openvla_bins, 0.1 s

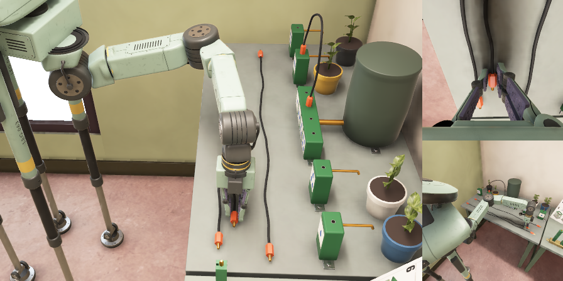R 56 164 1139, 1 77 63, 100 4 -6, 16. Base. Camera 905, -1 -74 -67

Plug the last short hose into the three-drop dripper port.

129 124 125 129 132 129 1 128 128 128
